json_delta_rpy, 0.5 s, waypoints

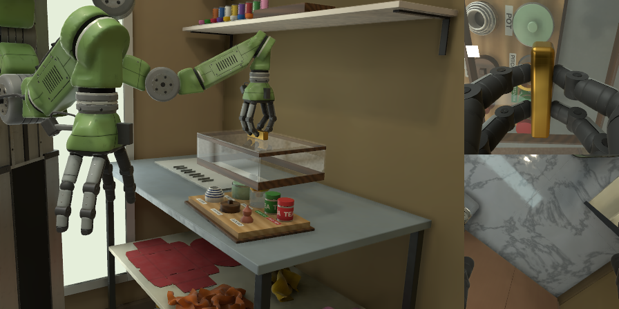R 323 -372 209, 0 0 -100, 0 100 0, 126, tips 18 -74 147, 18 74 147, -18 74 147, -18 -74 147. L 467 356 238, 0 1 -100, 74 68 1, 11, tips 18 13 146, 18 -14 146, -18 -14 146, -18 13 146. Base. Camera 640 -980 429, -18 96 -19, 98 19 3

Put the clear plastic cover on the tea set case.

{"right": {"position": {"x": -0.2, "y": -0.4, "z": -0.1}}, "left": {"position": {"x": -11.7, "y": -96.5, "z": -46.3}, "rotation": {"roll": -0.5, "pitch": 0.4, "yaw": -4.1}, "grip": 0.00, "thumb": {"thumb_x": 0.0, "thumb_y": -29.5, "thumb_z": -17.5}, "index": {"index_x": 1.0, "index_y": 43.9, "index_z": -32.0}, "middle": {"middle_x": 1.0, "middle_y": 42.1, "middle_z": -28.0}, "ring": {"ring_x": 0.0, "ring_y": -41.9, "ring_z": -28.9}}, "base": {"forward": 0.1, "left": -0.1, "turn_left": 0.0}}
